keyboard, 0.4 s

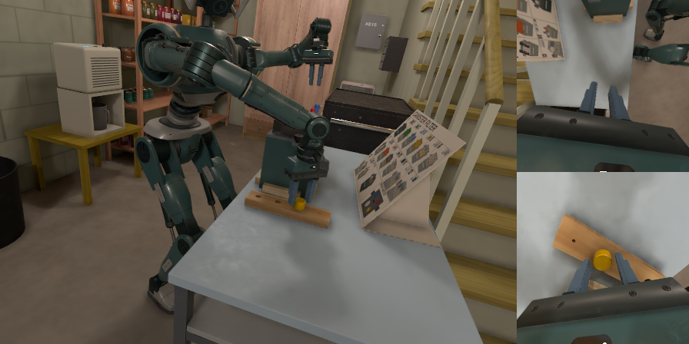R 166 381 742, 0 100 0, -90 0 -44, 44. L 245 117 1259, 5 98 -20, -85 14 51, 22. Base. Camera 433, 5 39 92, 99 -13 0

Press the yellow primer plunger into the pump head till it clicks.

R> f8
